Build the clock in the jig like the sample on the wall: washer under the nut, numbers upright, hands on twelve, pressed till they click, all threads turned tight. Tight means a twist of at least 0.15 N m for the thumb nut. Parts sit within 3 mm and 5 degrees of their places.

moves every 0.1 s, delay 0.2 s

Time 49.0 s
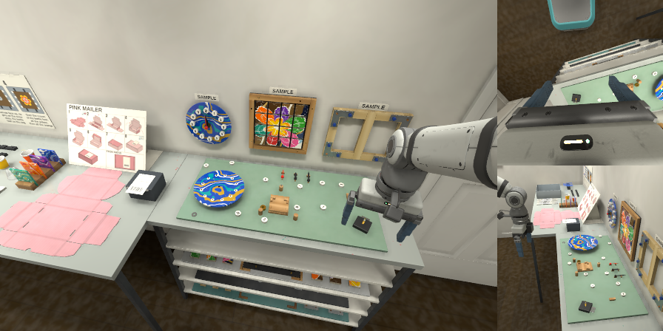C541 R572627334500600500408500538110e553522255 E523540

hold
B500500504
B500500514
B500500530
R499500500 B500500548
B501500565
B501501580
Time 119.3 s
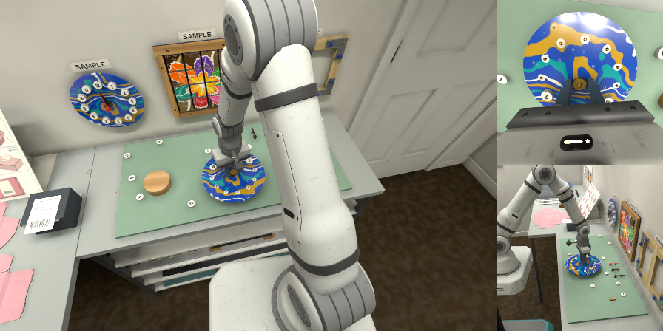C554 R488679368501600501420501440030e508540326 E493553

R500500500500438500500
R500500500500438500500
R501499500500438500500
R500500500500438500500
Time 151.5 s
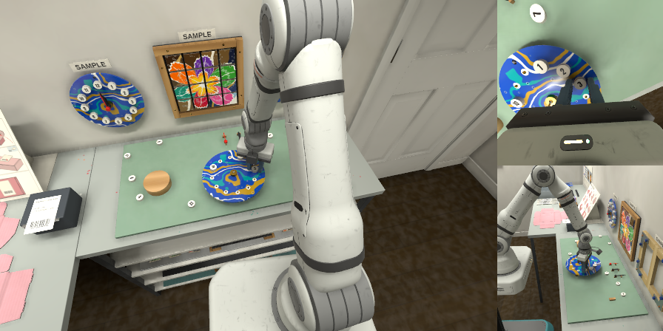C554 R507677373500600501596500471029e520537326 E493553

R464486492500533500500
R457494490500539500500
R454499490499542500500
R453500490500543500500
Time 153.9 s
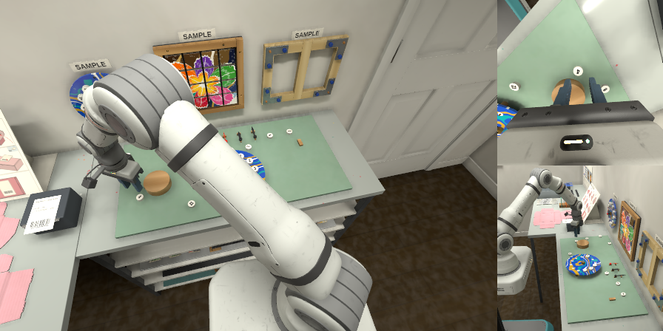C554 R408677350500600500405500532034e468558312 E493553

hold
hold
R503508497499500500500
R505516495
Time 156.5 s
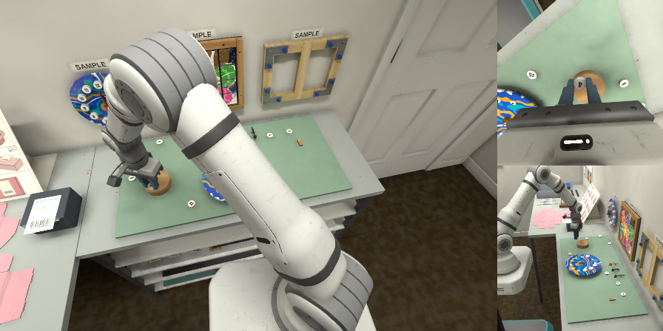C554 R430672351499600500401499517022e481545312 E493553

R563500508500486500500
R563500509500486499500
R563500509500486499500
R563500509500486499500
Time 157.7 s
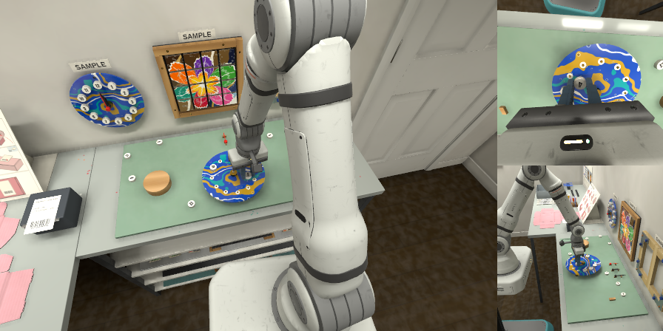C554 R504673362499600499408499461022e519533320 E493553

R502504501
hold
hold
R499503501
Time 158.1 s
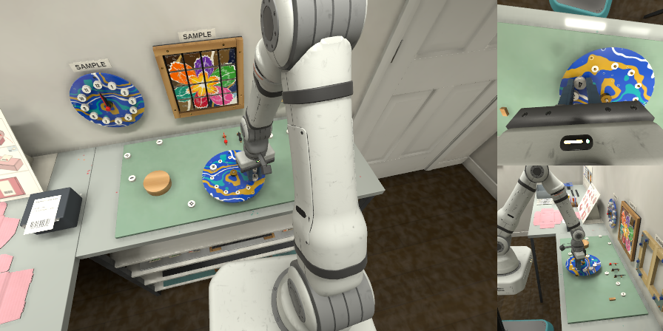C554 R506676363500600500409500459022e519534322 E493553

R499505502500499500500
R500507502
R500507501
R500505500
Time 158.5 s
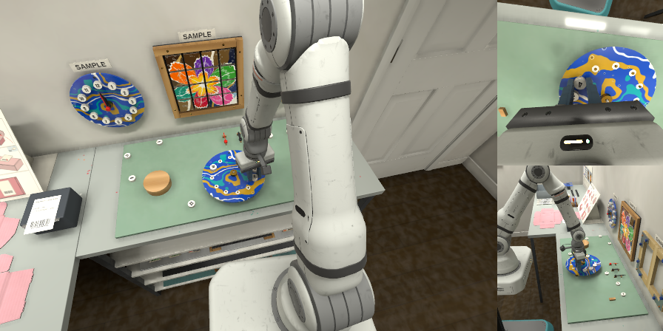C554 R506678363500600500409500459022e519536324 E493553

hold
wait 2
R500500499500500500510
R500500499500500500507
hold
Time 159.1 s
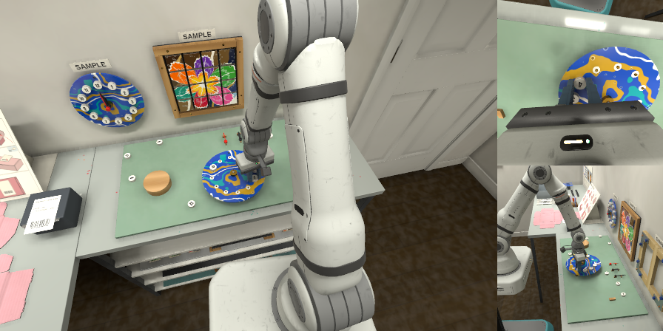C554 R506679363500600500409500459022e518536325 E493553

hold
hold
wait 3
R501490502
R502481506500499500500
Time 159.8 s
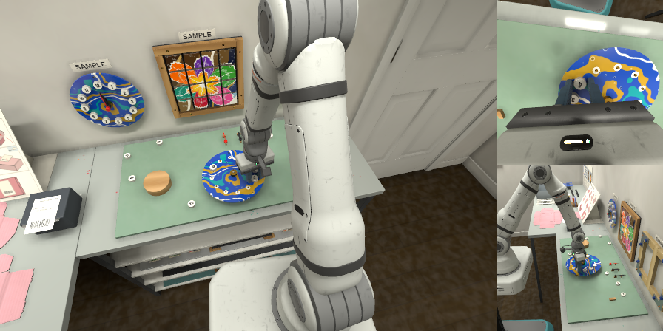C554 R506679363500600499409500459029e518536325 E493553

R506480520500494500500
R511486537500489500504
R515493552500486500500
R517497556500484500500
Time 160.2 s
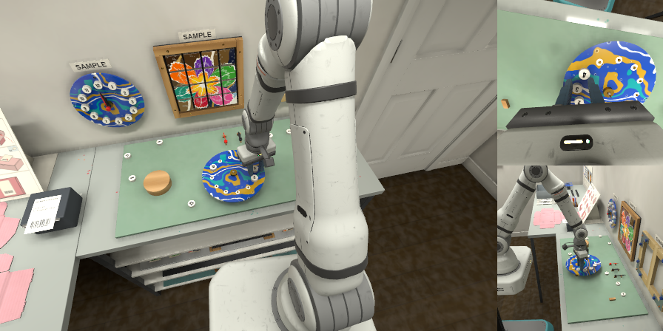C554 R508672371500600500413500451029e521535324 E493553

R518499558500483500500
R518499559501483500500
R517500559501484500500
R517500557501484500500
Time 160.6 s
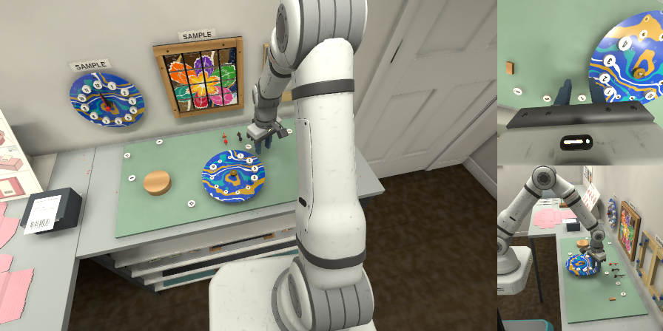C554 R515671395500600499426499432033e526543334 E493553

R516504554501485500500
R514508547501486500500
R509515530500491499500
R503519513
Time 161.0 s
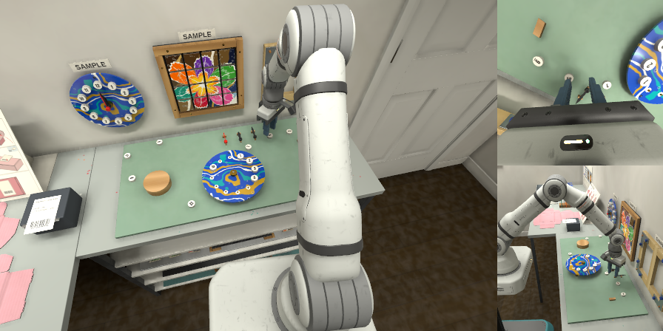C554 R522673418499600500443500418033e529555346 E493553

R500514503
R500505500501500500500
hold
hold
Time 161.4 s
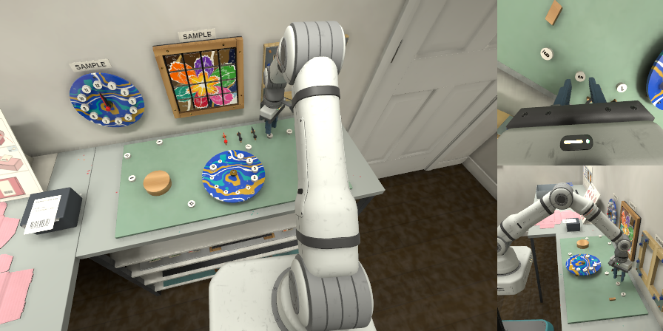C554 R523679421500600500446500416033e529560350 E493553

hold
hold
R499509500
R499518500
R499523501
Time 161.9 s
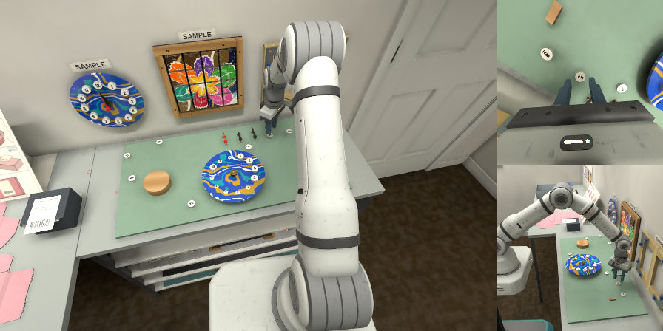C554 R522680421500600500446500416033e529561350 E493553

R499520501
R499512500
hold
hold
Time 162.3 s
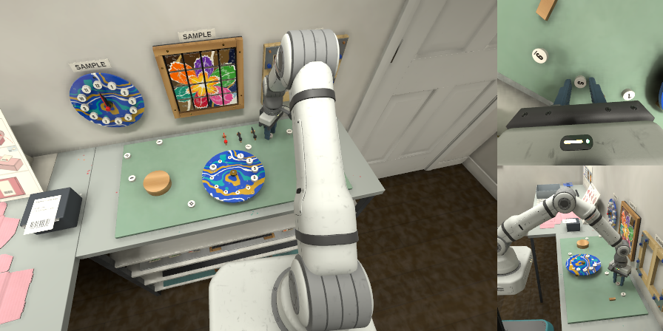C554 R522688421500600500446500416033e529565353 E493553

R500499499500500500466
hold
hold
hold
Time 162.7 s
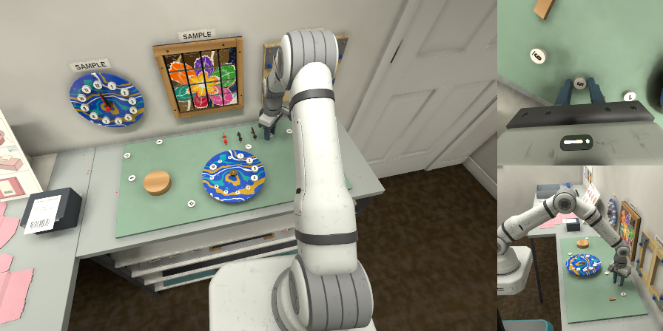C554 R522688421500600500446500416023e529565353 E493553

hold
hold
R500490500
R500479498500502500500
R498467490500508500500
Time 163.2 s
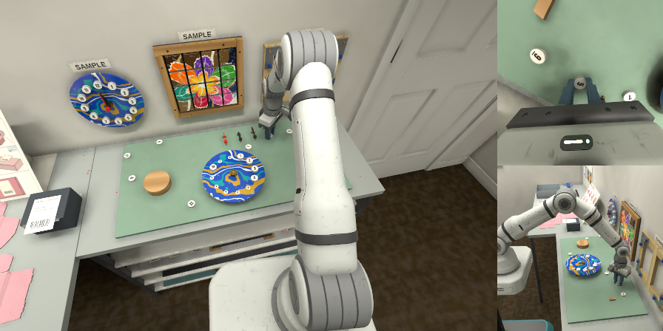C554 R522688421500600500446500416022e529565353 E493553

R494463480500516500500
R489473467500528500500
R485489457500537500500
R484499451500542501500
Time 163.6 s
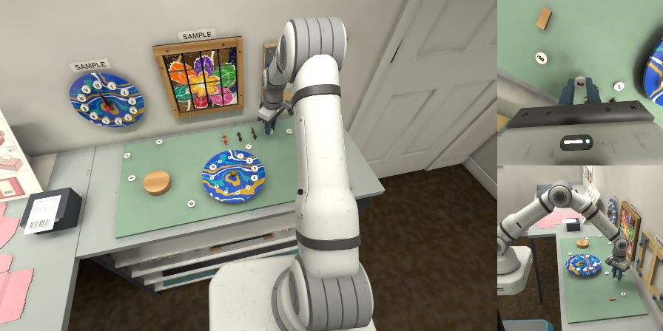C554 R520674416500600500433501426022e528553344 E493553

R483500450500543501500
R484500450499543501500
R483500451499543500500
R483500451499543500500
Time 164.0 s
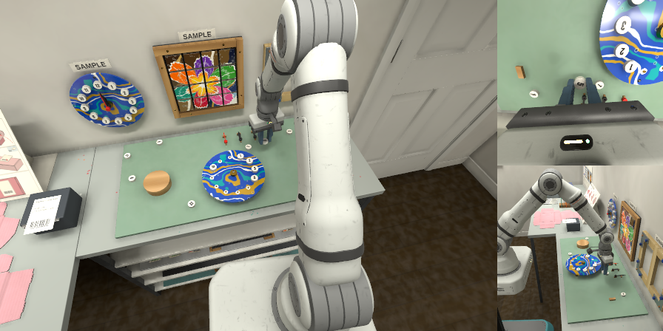C554 R514673396500600501403500477022e524543334 E493553

R483500450500543500500
R484500450500543501500
R484500452500542501500
R486500456499538500500
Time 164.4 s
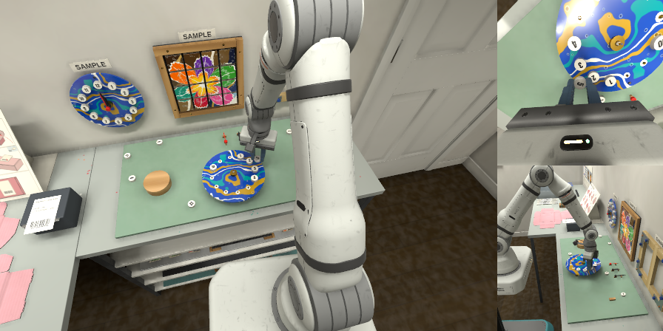C554 R507673375500600500407500537022e520536324 E493553

R488501462499533500500
R491505474500523500500
R495508485500514501500
R498507493
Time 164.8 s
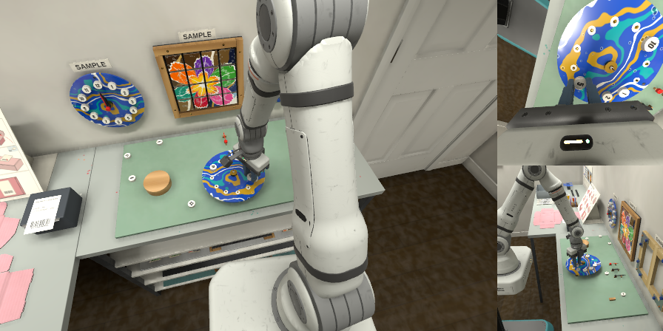C554 R502674358500600500438500578022e517532318 E493553

hold
R500500500500500500500
hold
hold
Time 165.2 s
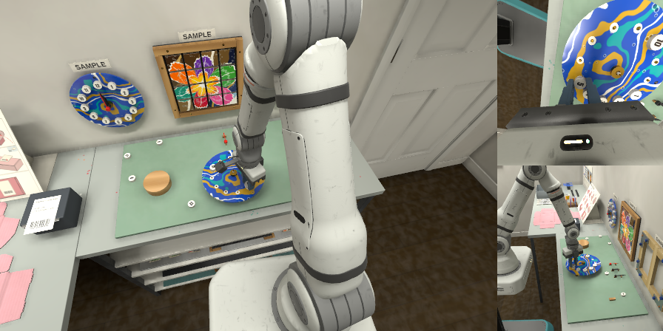C554 R501676355499600500444500583022e516533318 E493553

R500502500
R500505499
R500507500
R500508500
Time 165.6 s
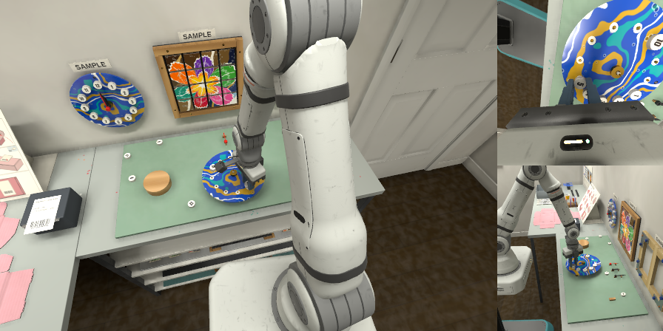C554 R501676355499600500444500583022e516533319 E493553

R500505500
hold
hold
R500500500500500500510
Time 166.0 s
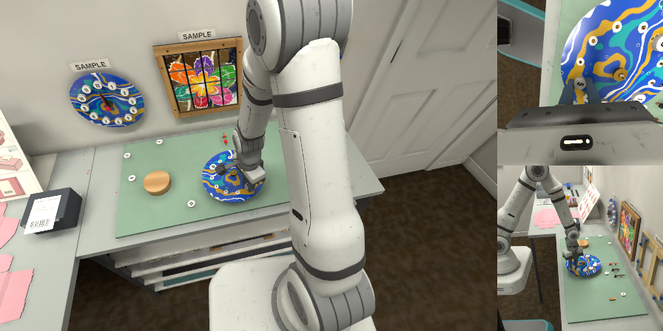C554 R501679355499600500444500583022e515534321 E493553

R500500500500500500507
hold
hold
hold
hold
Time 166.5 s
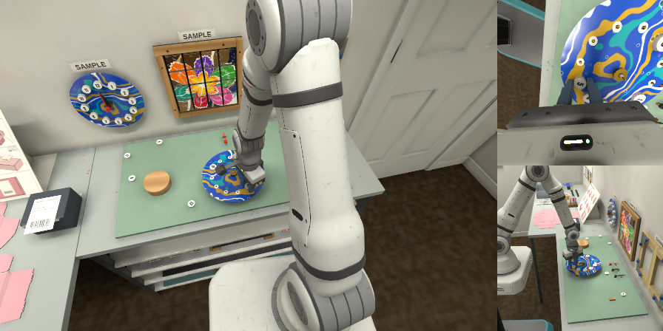C554 R501679355499600500444500583029e515535321 E493553

R500490500
R497481502500498499500
R486475509501493499500
R473477517502487498505
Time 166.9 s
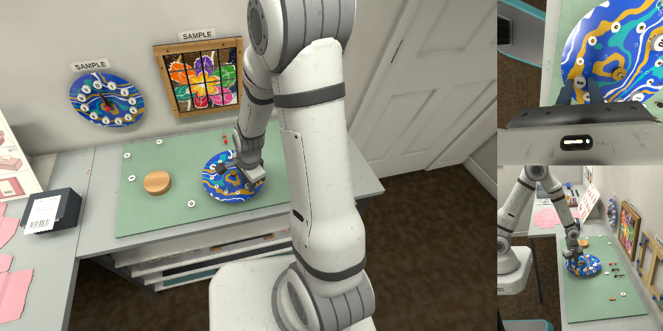C554 R501675355500600500443500582029e516532318 E493553

R461485525502481497500
R453494530503478496500
R450500532504476497500
R449501533504476497500
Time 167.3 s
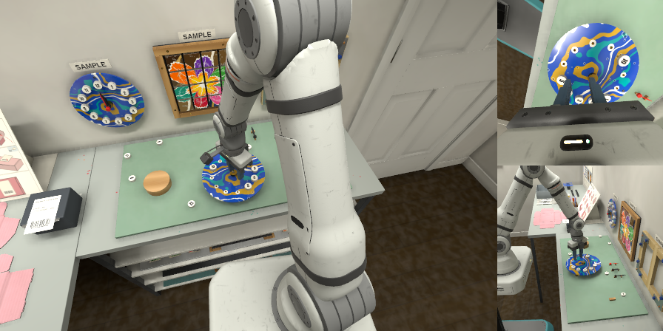C554 R486669364503600504425500566034e509533316 E493553

R450500532504476498500
R449499532505476498500
R450499532505475499500
R450500532505476499500
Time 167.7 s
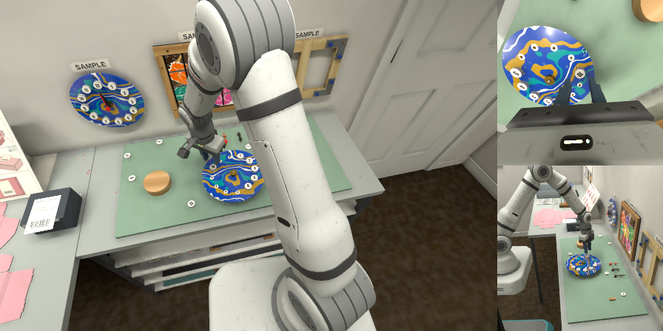C554 R465669378505599511407500536034e498541321 E493553

R450500533505476499500
R449500532505476500500
R450500532505476501500
R450500532505476501500
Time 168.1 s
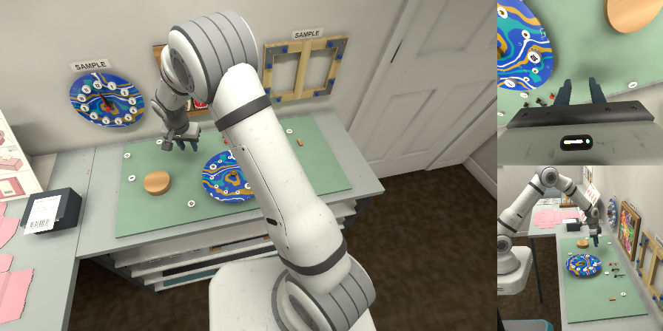C554 R444669391501598519400501502034e488550326 E493553

R450500532506476501500
R451501531505476502500
R456507528504478502500
R464515524504482502500
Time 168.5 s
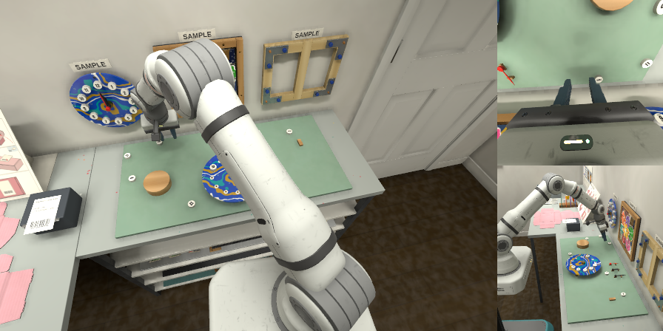C554 R423669404492597524405500467034e480563331 E493553

R478521515503490502500
R491521506501496501500
R499513501
hold
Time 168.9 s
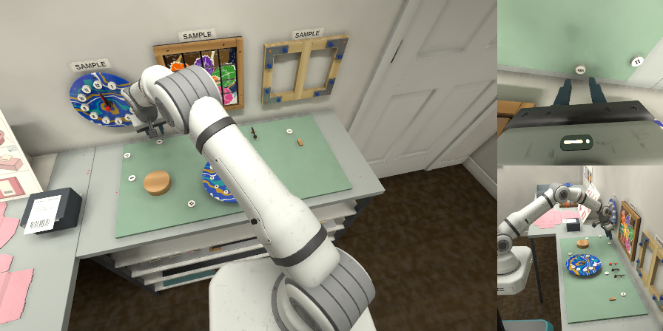C554 R412677410486596525413500451034e475575336 E493553

hold
R501500500
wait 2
R500503500500503500500
R499508500501507501500
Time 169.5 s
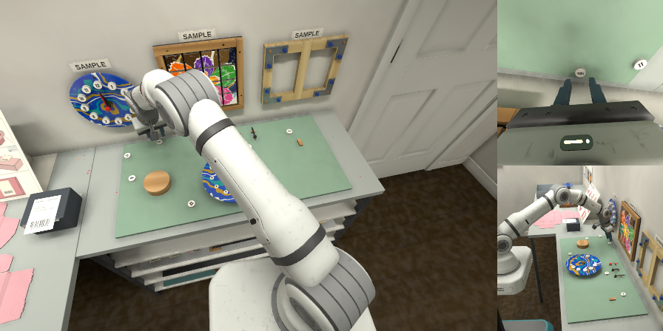C554 R412678411486596526413500451034e475576336 E493553

R499515500501510501500
R499518500500510500500
R499517501
R500515500500502500500
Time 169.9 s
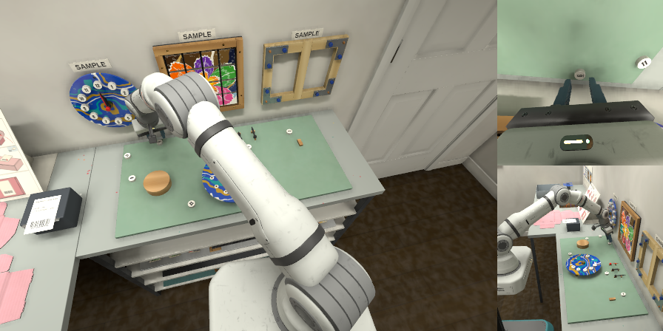C554 R412683411488595528408500461034e473579336 E493553

R500508500
hold
hold
R500500499500500500466
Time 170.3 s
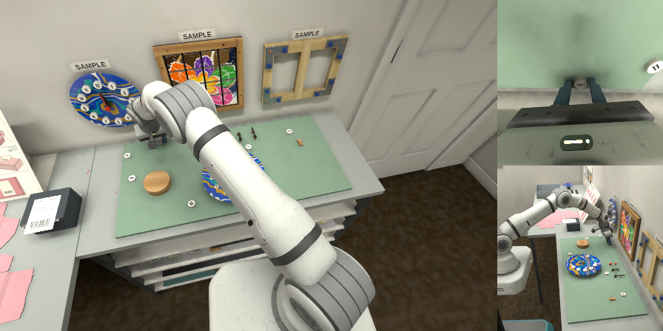C554 R412688411489595528407500464034e472582337 E493553

hold
hold
hold
hold
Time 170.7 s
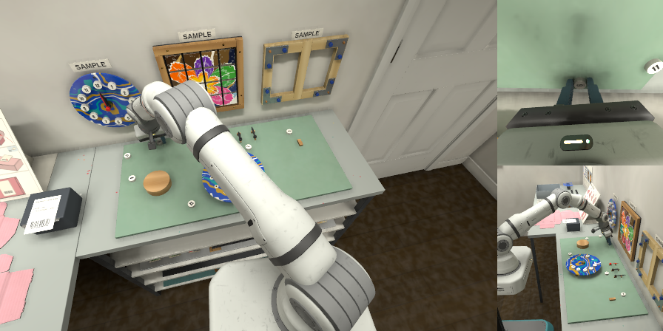C554 R412688411489595528407500464023e472582337 E493553

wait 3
R501489500
R502478499500499500500
R511466492500494500500
R522464483500488500500
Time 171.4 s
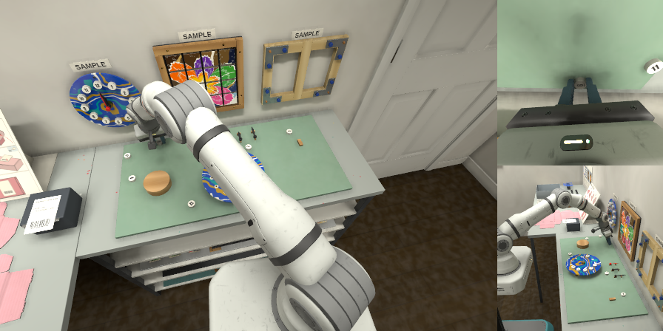C554 R412685411489595528407500464023e473579336 E493553

R536474472500481500500
R546489465499476499500
R551499461499474499500
R551500461499474500500
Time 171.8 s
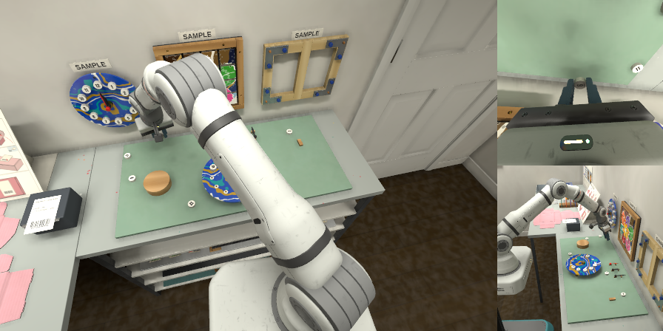C554 R423673403483595525416500446023e483559331 E493553

R551500461499473500500
R551500461500473500500
R551501461500473500500
R551501461500472499500
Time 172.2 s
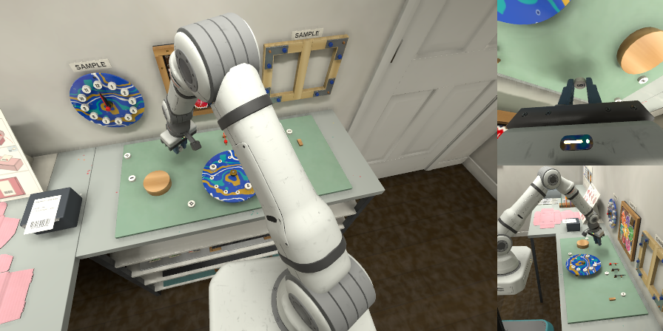C554 R444673387475595517442500419023e496546326 E493553

R550501461500472499500
R550500461499472500500
R551500461499473500500
R551500462500473500500
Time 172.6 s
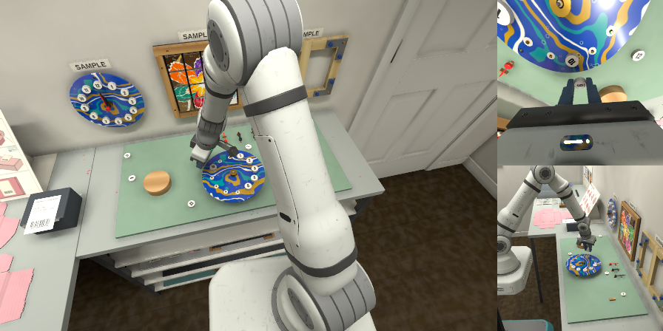C554 R466673371471595508477501403023e508537322 E493553

R547501464500474499500
R542502468500477499500
R530506477500483499500
R518509486499489500500
